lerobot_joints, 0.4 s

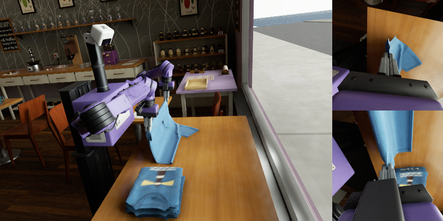R joints 121 48 83 131 -22 -109 27, 305 -113 987, -13 0 -99, 99 0 -13, 4. L joints 158 90 46 135 -10 -145 17, 305 319 987, -13 0 -99, 99 0 -13, 4. Torso joints 665. Base. Camera 643 -1049 1444, -23 91 -35, 97 20 -11
{"right_j1.pos": 121.0, "right_j2.pos": 47.7, "right_j3.pos": 82.9, "right_j4.pos": 131.2, "right_j5.pos": -21.5, "right_j6.pos": -109.2, "right_j7.pos": 26.7, "right_grip.pos": 5, "left_j1.pos": 157.9, "left_j2.pos": 90.4, "left_j3.pos": 45.6, "left_j4.pos": 135.5, "left_j5.pos": -9.6, "left_j6.pos": -144.7, "left_j7.pos": 17.4, "left_grip.pos": 4, "t1.pos": 665.1, "forward.pos": 0.0, "left.pos": 0.0, "turn_left.pos": 0.0}

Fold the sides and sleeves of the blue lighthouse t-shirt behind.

{"right_j1.pos": 120.4, "right_j2.pos": 48.0, "right_j3.pos": 82.6, "right_j4.pos": 133.0, "right_j5.pos": -22.3, "right_j6.pos": -108.1, "right_j7.pos": 27.3, "right_grip.pos": 0, "left_j1.pos": 157.5, "left_j2.pos": 92.9, "left_j3.pos": 45.7, "left_j4.pos": 137.4, "left_j5.pos": -7.7, "left_j6.pos": -147.8, "left_j7.pos": 20.7, "left_grip.pos": 0, "t1.pos": 665.4, "forward.pos": 0.0, "left.pos": 0.0, "turn_left.pos": 0.0}
